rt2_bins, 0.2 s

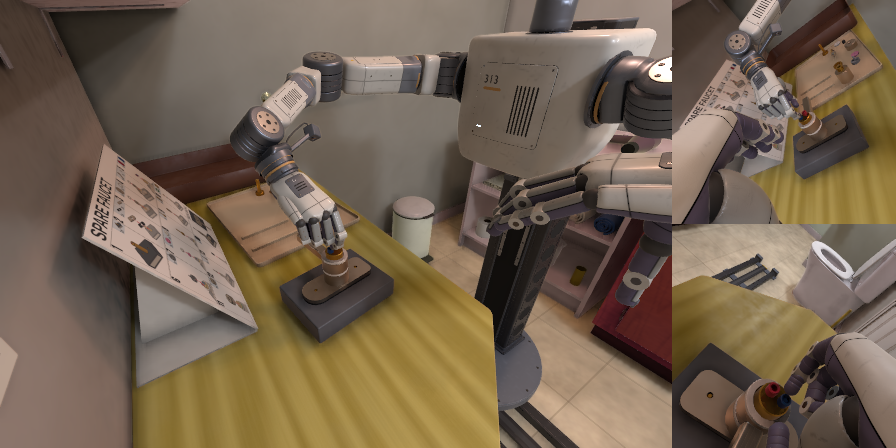R 584 -6 983, -9 5 -99, -21 98 7, 15, tips 18 28 106, 16 72 114, 6 43 74, -10 40 66, -21 39 59. L 480 310 1117, 8 -30 -95, -24 92 -31, 96, tips 15 12 123, 21 -106 124, 4 -106 125, -13 -107 122, -28 -104 102. Base. Camera 781 407 1314, -40 -74 -54, -86 51 -6

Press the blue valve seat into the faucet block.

0 122 127 126 128 128 128 218 128 128 128 129 124 126 128 128 128 128 128 128 128 128 128 128 128 128 128 128 128 0 128 128 128 128 128 128 128 128 128 128 128 128 128 128 128 128 128 128
